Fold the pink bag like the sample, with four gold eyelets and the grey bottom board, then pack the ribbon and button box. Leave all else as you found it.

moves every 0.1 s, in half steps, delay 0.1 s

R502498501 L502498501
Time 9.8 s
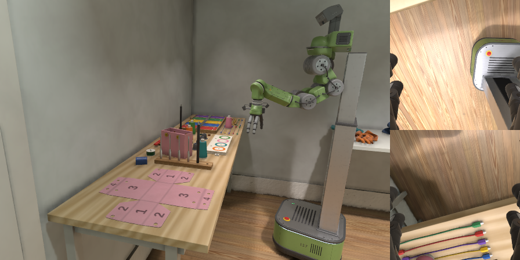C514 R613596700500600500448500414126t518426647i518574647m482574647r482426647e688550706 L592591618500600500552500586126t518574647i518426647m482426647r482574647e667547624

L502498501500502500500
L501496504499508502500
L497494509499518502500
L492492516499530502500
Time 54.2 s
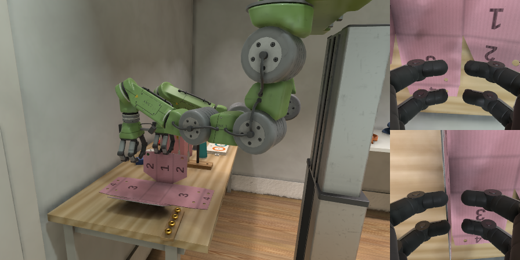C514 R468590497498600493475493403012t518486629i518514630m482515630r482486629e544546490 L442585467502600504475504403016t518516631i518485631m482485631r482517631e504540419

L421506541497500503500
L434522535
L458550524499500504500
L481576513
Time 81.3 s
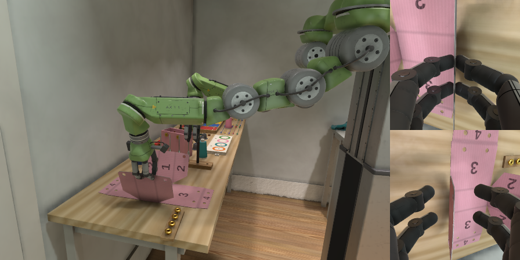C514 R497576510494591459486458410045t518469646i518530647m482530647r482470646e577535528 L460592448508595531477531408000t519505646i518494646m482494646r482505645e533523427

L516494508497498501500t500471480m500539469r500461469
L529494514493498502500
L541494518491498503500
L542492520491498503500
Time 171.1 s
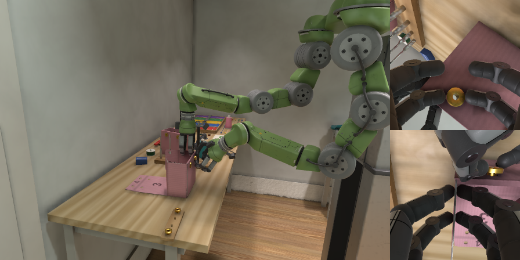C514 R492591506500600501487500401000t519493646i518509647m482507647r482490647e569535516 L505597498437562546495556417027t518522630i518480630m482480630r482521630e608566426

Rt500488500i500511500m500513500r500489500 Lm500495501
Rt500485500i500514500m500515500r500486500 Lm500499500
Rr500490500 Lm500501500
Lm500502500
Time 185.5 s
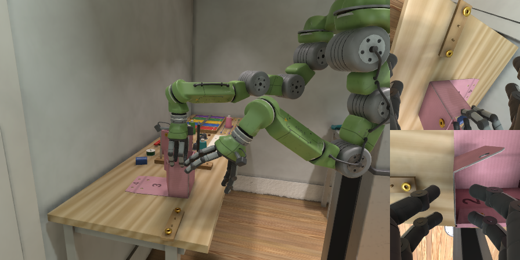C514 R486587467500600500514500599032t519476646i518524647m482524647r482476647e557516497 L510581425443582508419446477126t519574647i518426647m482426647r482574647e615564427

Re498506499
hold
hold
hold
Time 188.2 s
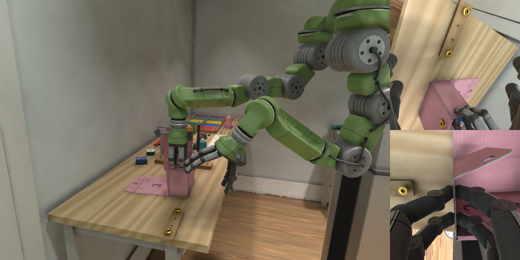C514 R485591467500600500514500599000t518494645i518505646m482505645r482494645e557519497 L510582425443582508419446477126t519574647i518426647m482426647r482574647e615564427

R530496523500470500500 Lt500488500i500512500m500511500r500489500
R537496529498462499500 Lt500488500i500511500m500510499r500489500
R535496528500460500500 Lt500491500i500511500m500510499r500489500
R535498528500460500500e532532519 Lt500494500i500504500m500503500r500496500
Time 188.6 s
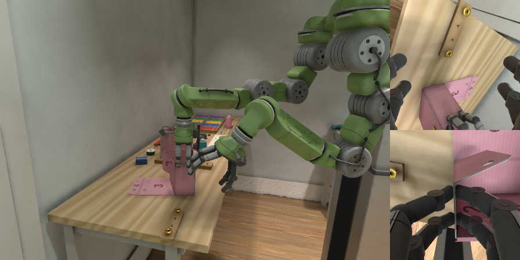C514 R491590472500600499493501600000t518494645i518505646m482505645r482494645e562523500 L511581425443582508419446477109t519562647i518437647m482437647r482563647e615564427

R534500530500462500500e529530520 Lt500496500i500504500m500504500r500496500
R532500532501462498500e529526520 Lt500504500i500503500m500504500r500497500
R531498533501462498500 Lt500500501i500510501m500512501r500490501
R531500533501462498500 Lt500499500i500501500m500501500r500499500
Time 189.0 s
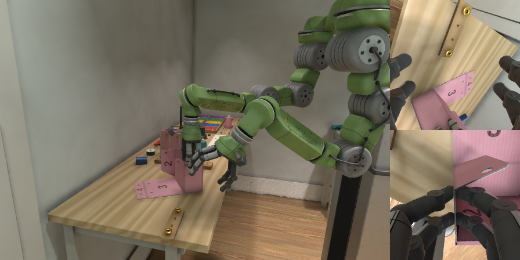C514 R497590478500600500465500594000t518494645i518505646m482505645r482494645e569529504 L510582425443582508419446477101t519560647i518443647m482443647r482557647e615564427

R531498533500462500500 Lt500496500i500503500m500503500r500497500
R530500535500462500500 Lt500498499i500496499m500496499r500504499
R530500537500462500500
R526500536501462498500
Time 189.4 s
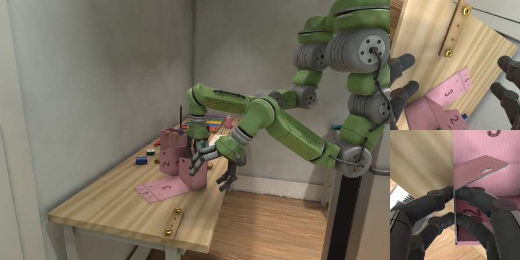C514 R504590485500600500440500580000t518494645i518505646m482505645r482494645e576534508 L511581425443582508419446477096t519557647i518445647m482446647r482555647e615564427

R524498535501462498500 Lm500498500
R522498537500462500500
R522500535500462500500
R522500537500462500500
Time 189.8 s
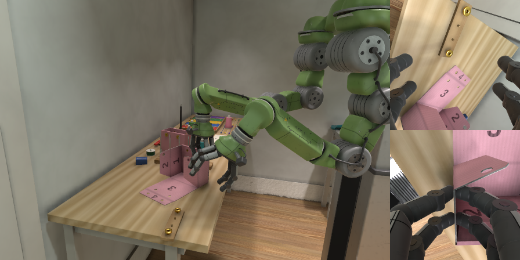C514 R508590492500600500420500560000t518494645i518505646m482505645r482494645e582537512 L510582425443582508419446477098t519557647i518443647m482443647r482557647e615564427

R520500536501462498500
R516498535501462498500
R514498534500462500500
R513500532500462500500
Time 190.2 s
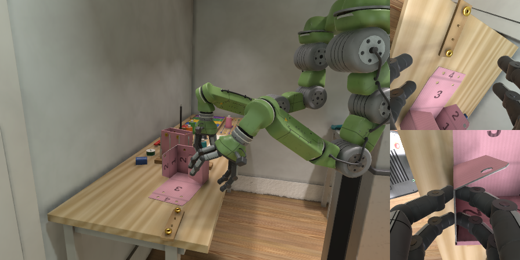C514 R512590500500600500407500536000t518494645i518505646m482505645r482494645e586539515 L511581425443582508419446477098t519557647i518443647m482443647r482557647e615564427

R511500531500462500500
R509500530500462500500
R507500530500462500500
R506500527501462498500
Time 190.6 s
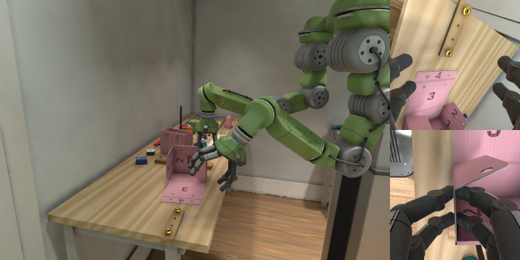C514 R514590506500600499400500508000t518494645i518505646m482505645r482494645e589542518 L511581425443582508419446477098t519557647i518443647m482443647r482557647e615564427

R504498527501462498500
R500498525500462500500
R499500523500460500500
R498500520500460500500t500528481i500458466
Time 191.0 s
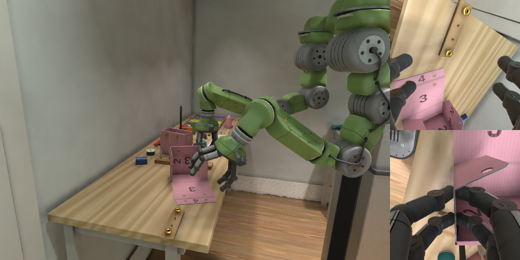C514 R514590511500600499402500480000t518494645i518505646m482505645r482494645e589543520 L510581425443582508419446477098t519557647i518443647m482443647r482557647e615564427

R494498517500462500500
R492498516500462500500
R491500516500462500500
R487498513500462500500
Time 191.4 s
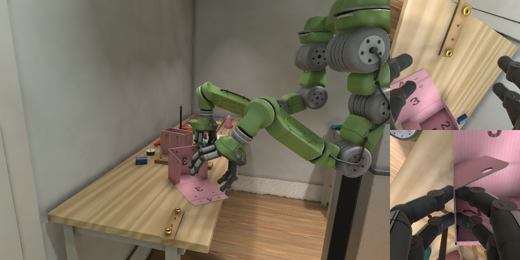C514 R512590515501600499412501453000t518494645i518505646m482505645r482494645e587544521 L511581425443582508419446477098t519557647i518443647m482443647r482557647e615564427

R486498510499462502500
R487500508499462502500
R485500506500462500500
R482498503500462500500
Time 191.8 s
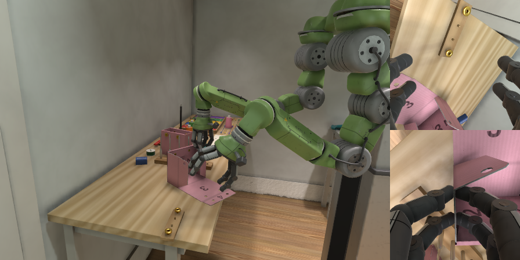C514 R509590517500600499428500430000t518494645i518505646m482505645r482494645e584545522 L511581425443582508419446477098t519557647i518443647m482443647r482557647e615564427

R480498502500460500500
R481500500500460500500
R480500498499462502500
R479500493499462502500
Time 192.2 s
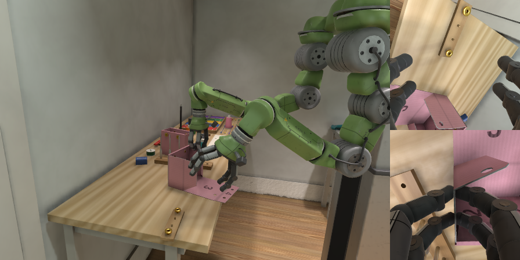C514 R504590518501600499451500413000t518494645i518505646m482505645r482494645e580544522 L510581425443582508419446477098t519557647i518443647m482443647r482557647e615564427

R477502492502462501500
R477504492502462501500
R478504491500464500500
R487506494500478500500
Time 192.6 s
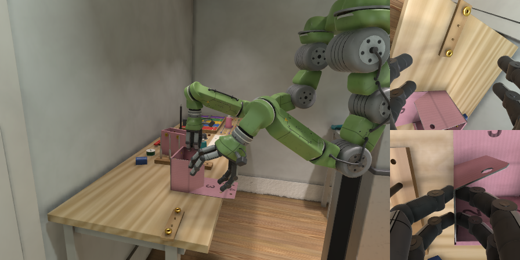C514 R499590516501600500477500403000t518494645i518505646m482505645r482494645e575544521 L511581425443582508419446477098t519557647i518443647m482443647r482557647e615564427

R497506497499492502500
Re497520501
Re496518499
hold
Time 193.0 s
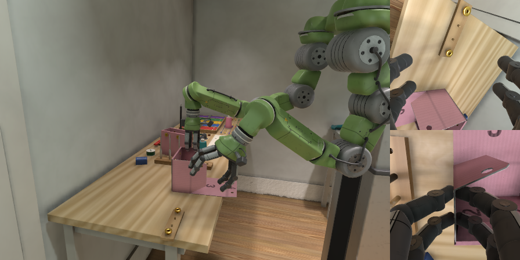C514 R498590516500600500484500401000t518494645i518505646m482505645r482494645e573544521 L511581425443582508419446477098t519557647i518443647m482443647r482557647e615564427

hold
hold
hold
L500500500
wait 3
R503504499t500515492i500475485m500478487r500522487 L506510521504494499500
R503502499t500501500i500499500m500499500r500501500 L510522546509490499500
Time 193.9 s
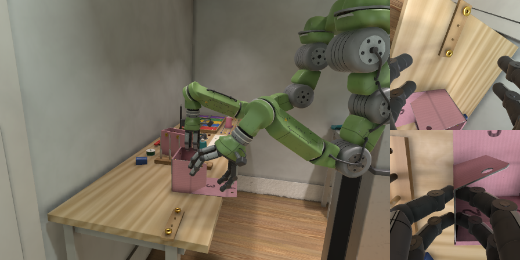C514 R498590516500600500484500401000t518494645i518505646m482505645r482494645e573545521 L510582425443582508419446477098t519557647i518443647m482443647r482557647e615564427

Rt500499500i500501500m500501500r500499500 L517532571513486498500
R503500499t500499500i500501500m500501500r500499500 L520540587517484499500
Rt500499499i500501499m500501499r500499499 L524546594518482497500
R502500501t500498499i500502499m500502499r500499499 L524546594518482497500
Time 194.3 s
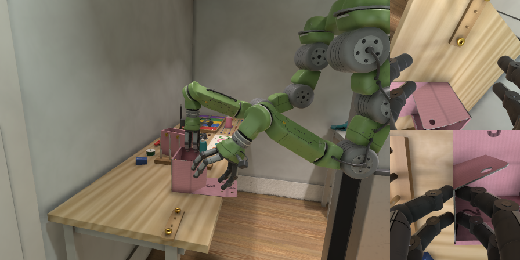C514 R498590515500600500484500401000t519492646i518507646m482507646r482491646e573545520 L513588439443582510421450465098t519557647i518443647m482443647r482557647e620564425

R497500503t500493500i500509500m500508500r500494500 L524544594520482498500
R490500505t500492501i500509501m500508501r500492501 L522544592520482498500
R487500506t500495501i500506501r500494501 L519536578515486499500
R485500506t500499501 L515526558513490500500
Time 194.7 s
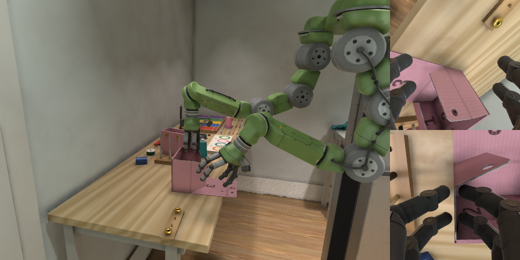C514 R496590516500600500484500401012t518486646i518514646m482513646r482487646e572544521 L518598459443581512426457448098t519557647i518443647m482443647r482557647e622565420

R485500506500500500500 L511514531
R487498506 L504504512
R494498504
R499498502
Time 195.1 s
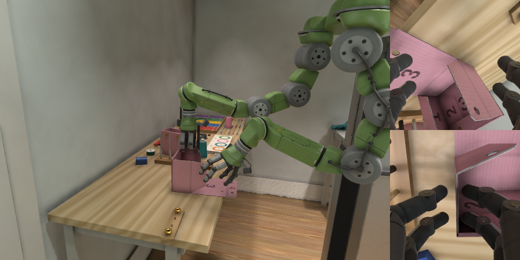C514 R493591517501600500484500401015t518484646i518516647m482515646r482484646e569543521 L520602467443581514429460442098t519557647i518443647m482443647r482557647e620565418

hold
hold
R507500498t500505500i500495500m500496500r500504500
R510500495502500501500
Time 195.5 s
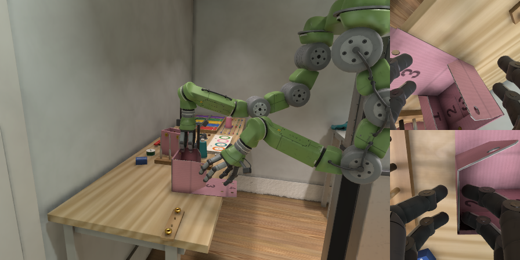C514 R493591517500600500484500401015t518485647i518516647m482515646r482484646e568543521 L520602467443581514429460443098t519557647i518443647m482443647r482557647e620565418

Rt500505500i500495500m500496500r500505500
Rt500505500i500495500m500496500r500505500
Rt500505500i500495500m500496500r500505500
Rt500505500i500494500m500496500r500505500
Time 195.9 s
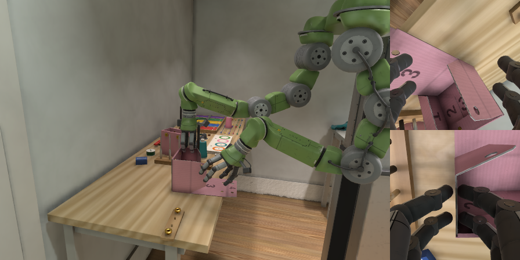C514 R494591517500600501484501401002t519492647i518510647m482511646r482490647e569543521 L520601467443581514429460443098t519557647i518443647m482443647r482557647e620565418

Rt500501500i500498500m500495500r500505500
Ri500499499m500495500r500504500
Rt500512494i500481491m500484492r500516492
Rt500524486i500466478m500469480r500531479
Rt500532478i500456466m500459467r500541466
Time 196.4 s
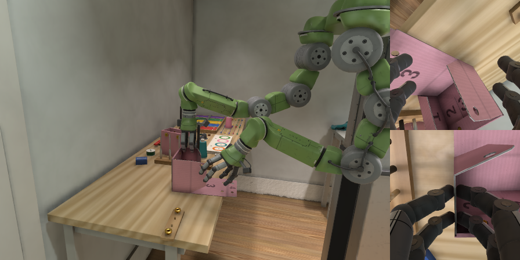C514 R494591517500600501484501401000t519494647i518507647m482507647r482494647e569543521 L520602467443581514429460443098t519557647i518443647m482443647r482557647e620565418

Ri500458466r500540467
Rr500539469 L503500503
R504502501i500458467 L505506523500498500500
R504506501 L509510543
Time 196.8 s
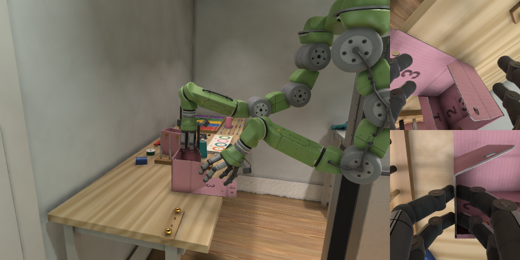C514 R494591517500600500484500401000t519495646i518506646m482506646r482495645e569543521 L520602467443581514429460442098t519557647i518443647m482443647r482557647e620565418

R502506501 L513508555500498500500
L515506558
L508502558
L500500557
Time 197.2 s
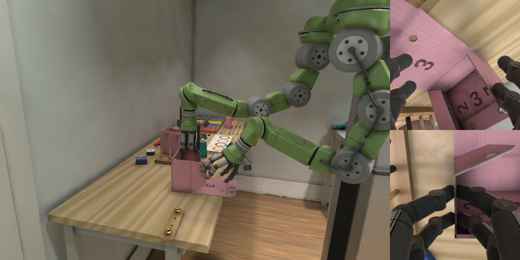C514 R494591517500600500484500401000t519495646i518506646m482506646r482495645e569543521 L522604479443581513430460441098t519557647i518443647m482443647r482558646e616566419

L487498553r500499500
L475498549r500497500
L463498541
L456498532r500497501
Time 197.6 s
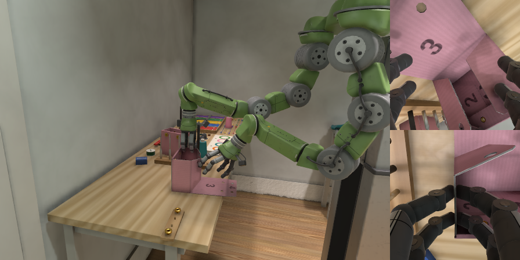C514 R494591517500600500484500401000t519495646i518506646m482506646r482495646e569543521 L519604489443581513430460441098t519557647i518443647m482443647r482558646e608567425

L449498519
L451498507r500498501
L468498500
hold
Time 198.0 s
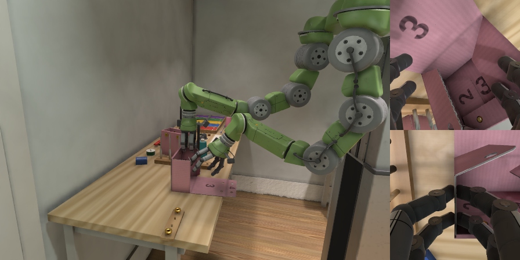C514 R494591517500600500484500401000t519495646i518506646m482506646r482495646e569543521 L508604493443581513430460441098t519557647i518443647m482443647r482555647e601566433

L500500500r500502500
hold
Lr500503499
Lr500503499
Lr500504499
L504498499
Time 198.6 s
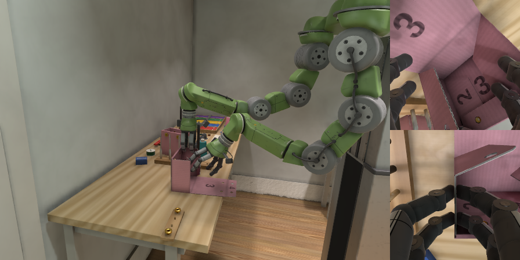C514 R494591517500600500484500401000t519495646i518506646m482506646r482495646e569543521 L508604493443581514429460442098t519557647i518443647m482443647r482555647e600566433

L515498501
L528500499r500503500
L540500492r500503500
L547498484
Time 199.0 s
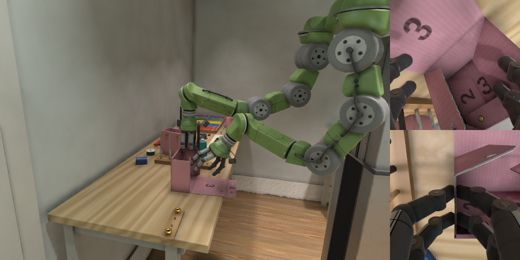C514 R494591517500600500484500401000t519495646i518506646m482506646r482495646e569543521 L512604493443581514429460442098t519557647i518443647m482443647r482557647e602566432

L547498478497502501500
L543500472495504503500
L540500469489512507500r500499500
L540500469482518511500
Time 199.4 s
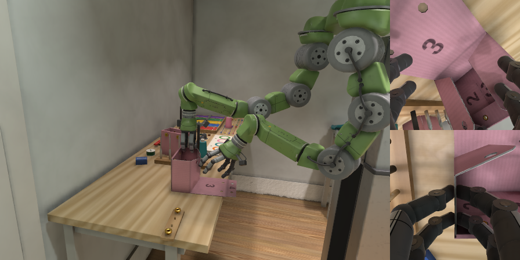C514 R494591517500600500484500401000t519495646i518506646m482506646r482495645e569543521 L521603488442580513429457444098t519557647i518443647m482443647r482559647e609566425

L539502471477522513500r500498500
L539502473479522514500
L537500472479522514500
L537500472479524514500
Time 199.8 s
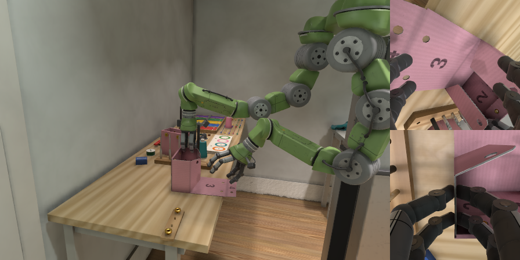C514 R494591517500600500484500401000t519495646i518506646m482506646r482495645e569543521 L529604481436576511426443464098t519557647i518443647m482443647r482557647e616566416

L536502474477524513500
L537502472476522515500
Rt500529480r500540468 L534500473478522516500
L537502472479522514500
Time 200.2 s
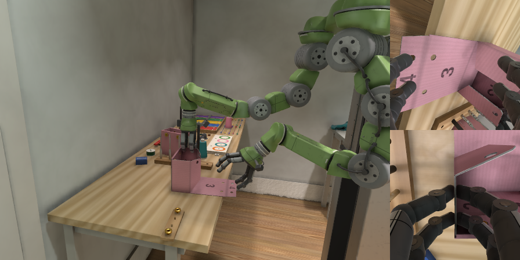C514 R494591517500600500484500401000t519495646i518506646m482506646r482495645e569543521 L536604475430571510429431487098t519557647i518443647m482443647r482557647e621564406

L537500472479522514500
L534500473480520515500
L522502484487514508500
hold
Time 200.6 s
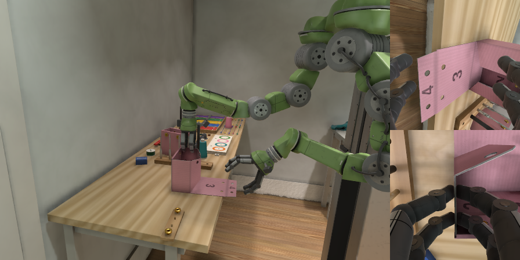C514 R494591517500600500484500401000t519495646i518506646m482506646r482495645e569543521 L543604469425565511436424508098t519557647i518443647m482443647r482557647e623560394

hold
hold
L497510497
L492520493499502502500
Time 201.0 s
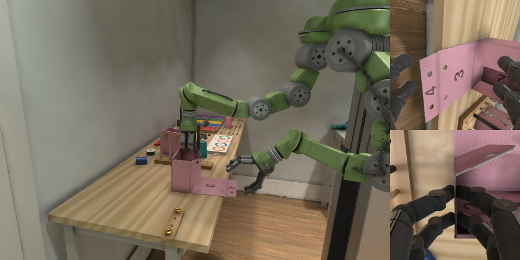C514 R494591517500600500484500401000t519495646i518506646m482506646r482495645e569543521 L543604470425565511436424509098t519557647i518443647m482443647r482557647e623559393

R504506499 L483534494
L477544499500502500500
L476546503
L475540504
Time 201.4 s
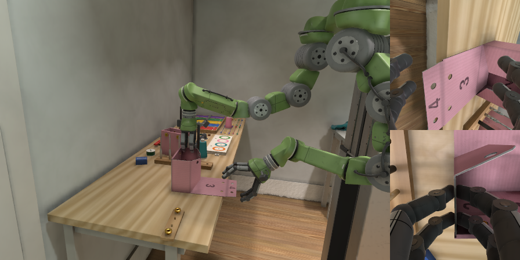C514 R494591517500600500484500401000t519495646i518506646m482506646r482495645e569543521 L539612469424564512436424511098t519557647i518443647m482443647r482557647e626561396

L473524504
L471502505
L480476504
L491454503
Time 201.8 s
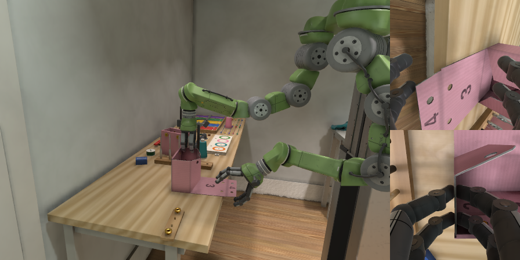C514 R494591517500600500484500401000t519495646i518506646m482506646r482495645e569543521 L533615470424564512436424511098t519557647i518443647m482443647r482557647e626563401

L493442502
L489438501
L485436501
L482434504501500503500m500501500
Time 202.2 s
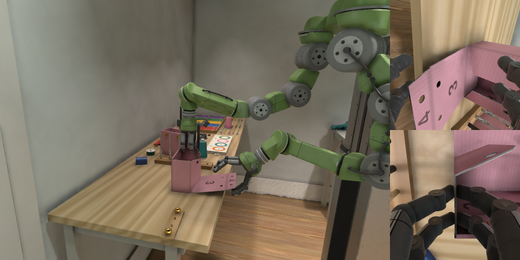C514 R494591517500600500484500401000t519495646i518506646m482506646r482495645e569543521 L531603470425565512436424511098t519557647i518443647m482442647r482557647e627562403

L475432504501500504500
L469434504501500504500m500502500
L460446508
L453460510499500497500
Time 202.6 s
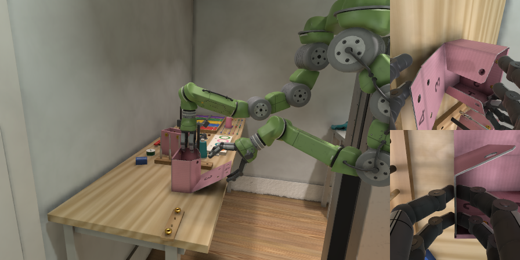C514 R494591517500600500484500401000t519495646i518506646m482506646r482495645e569543521 L524590471423563513438422510098t519557647i518443647m482442646r482557647e626562407

L442478510499500489500
L434488510497500482500m500502500
L430494508496500475500
L432494507494500468500
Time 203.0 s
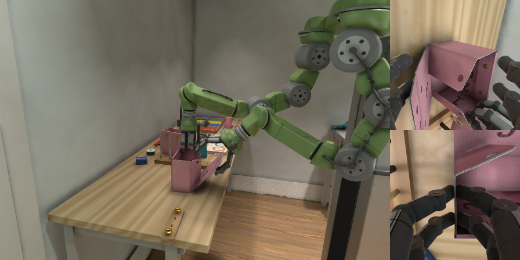C514 R494591517500600500484500401000t519495646i518506646m482506646r482495645e569543521 L512586473430570512431429512098t519557647i518443647m482443646r482557647e617564419

L432494507495500465500m500502501
L434494508495500463500m500503501
L441496508494498462500
L445498507493500464500
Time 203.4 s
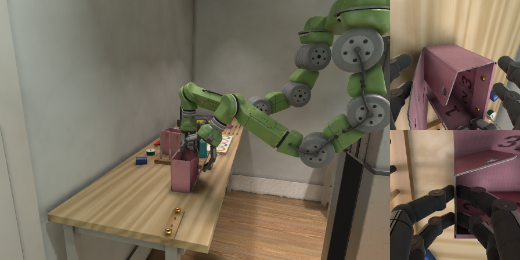C514 R494591517500600500484500401000t519495646i518506646m482506646r482495645e569543521 L498586475450586509415449514098t519557647i518443647m482442646r482557647e595560433

L451504507494500466500
L456510506495500465500
L466514506495500465500
L476518503495500465500
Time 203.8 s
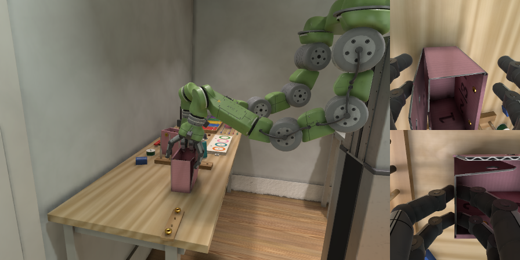C514 R494591517500600500484500401000t519495646i518506646m482506646r482495645e569543521 L488587476475597504405474516098t519557647i518443647m482443647r482557647e574551442

L487524502495500465500
L492524499494500468500
L498516499496500480500m500503500
hold
